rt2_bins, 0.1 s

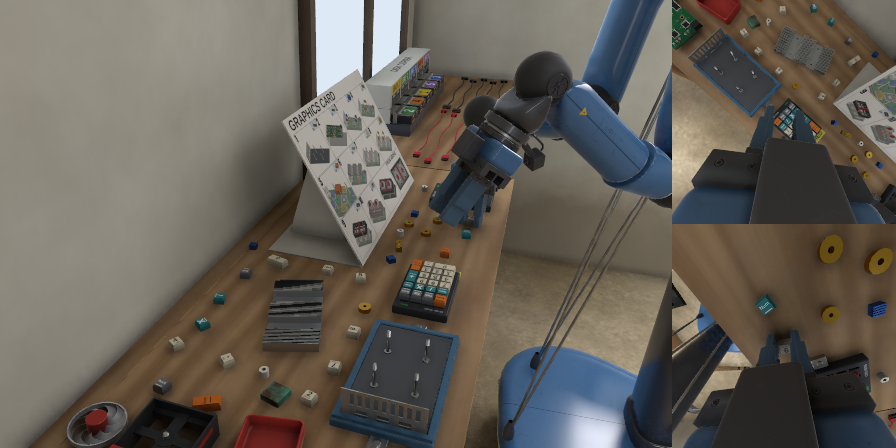R 372 62 16, 0 0 -100, 95 -31 0, 20. L 410 394 190, 50 27 -83, 48 -88 0, 28. Base. Camera 372 1162 564, 23 -86 -47, -97 -26 0

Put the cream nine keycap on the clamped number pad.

0 128 128 128 128 128 128 219 128 128 128 128 128 128 178 128 128 128
